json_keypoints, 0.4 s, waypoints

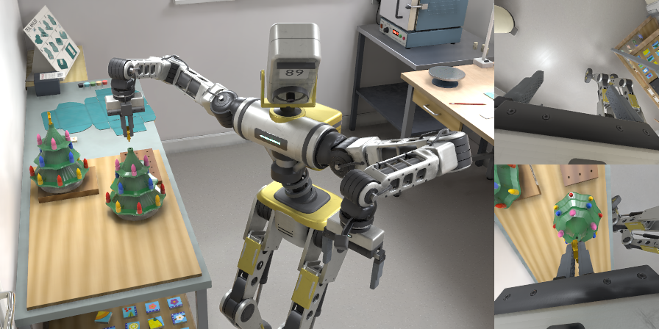R 276 -436 1098, 0 0 -100, -86 51 0, 8. L 359 435 1106, 0 0 -100, 0 -100 0, 110. Base. Camera 1221 917 1942, -64 -58 -51, -67 74 0
{"right": {"points": [276.8, -435.8, 1218.5, 288.3, -443.5, 1098.5, 264.6, -429.3, 1098.5]}, "left": {"points": [359.1, 434.7, 1225.7, 359.1, 369.8, 1105.7, 359.0, 499.8, 1105.8]}, "base": [0.0, 0.0, 0.000]}

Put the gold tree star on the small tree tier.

{"right": {"points": [276.9, -434.7, 1215.1, 285.5, -440.3, 1095.1, 268.3, -430.0, 1095.1]}, "left": {"points": [358.8, 434.9, 1225.4, 358.9, 369.9, 1105.5, 358.8, 499.9, 1105.4]}}
